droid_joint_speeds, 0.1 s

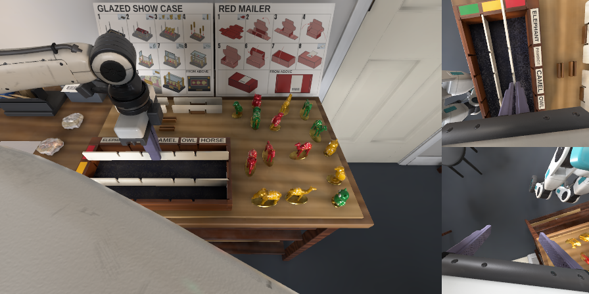R joints 99 83 -75 121 -76 110 -139, 332 -378 245, 0 0 -100, 0 100 0, 128. L joints 61 78 -67 129 82 -89 -13, 335 325 84, 1 0 -100, 89 46 1, 3. Torso joints 338. Base. Head 27 53. Camera 136 34 519, 54 28 -80, 46 -89 0

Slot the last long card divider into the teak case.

[0.00, 0.01, 0.00, 0.01, 0.00, 0.00, 0.00, 0.00, 0.00, 0.01, 0.00, 0.01, 0.00, 0.00, 0.00, 1.00, 0.000, 0.000, 0.000, 0.00, 0.00, 0.00]
